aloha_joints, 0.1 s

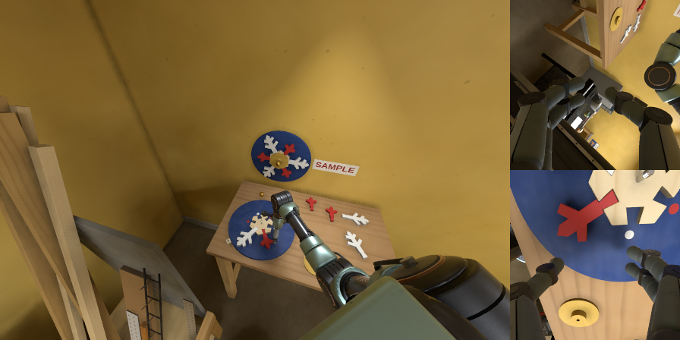R joints 14 14 79 13 -93 40, 493 -334 927, 0 0 -100, 74 -67 0, 77, tips 0 -48 146, 12 47 147, -12 47 147. L joints -49 -1 141 -123 94 -69, 155 36 1089, -4 -85 -53, 34 -51 79, 25, tips 0 21 145, 12 -20 147, -12 -20 147. Torso joints 917. Base. Head -26 39. Camera 128 -38 1690, 70 -34 -63, -44 -90 0
[-0.853, -0.024, 2.453, -2.140, 1.645, -1.210, 0.20, 0.000, 0.021, 0.145, 0.012, -0.020, 0.147, -0.012, -0.020, 0.147, 0.246, 0.236, 1.380, 0.230, -1.628, 0.695, 0.61, 0.000, -0.048, 0.146, 0.012, 0.047, 0.147, -0.012, 0.047, 0.147, 0.917, 0.000, 0.000, 0.000, -0.451, 0.681]

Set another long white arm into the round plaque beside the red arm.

[-0.854, -0.025, 2.453, -2.141, 1.645, -1.211, 0.20, 0.000, 0.021, 0.146, 0.012, -0.021, 0.147, -0.012, -0.021, 0.147, 0.148, 0.405, 1.441, 0.400, -1.597, 0.953, 0.62, 0.000, -0.048, 0.146, 0.012, 0.047, 0.147, -0.012, 0.047, 0.147, 0.917, 0.000, 0.000, 0.000, -0.448, 0.681]
